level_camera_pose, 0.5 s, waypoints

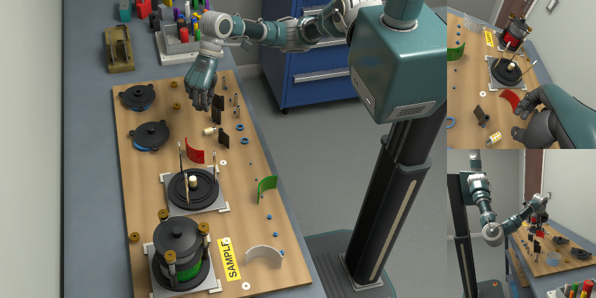R -51 937 1055, 3 100 -3, -45 -1 -89, 18, tips 15 30 125, 23 63 125, 6 63 125, -10 41 66, -22 40 59. Base. Camera 1088, 0 73 68, 100 0 0
R487734514503600497455499411018t500500500i500500500m500500500r500500500l500500500 B500500500

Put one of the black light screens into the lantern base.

R493748548510599493446499416018
